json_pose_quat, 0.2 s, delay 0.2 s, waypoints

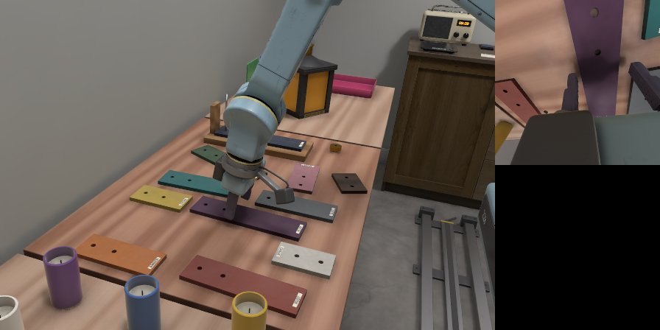R 598 32 30, 18 0 -98, -4 -100 0, 68. Base. Camera 359 673 459, 28 -85 -44, -94 -34 5
{"arm": {"position": [0.598, 0.032, 0.030], "rotation": [0.001, -0.996, 0.020, -0.088], "gripper": 0.068}, "base": [0.000, 0.000, 0.000]}

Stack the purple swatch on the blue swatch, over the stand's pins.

{"arm": {"position": [0.597, 0.031, 0.022], "rotation": [0.001, -0.996, 0.019, -0.087]}}
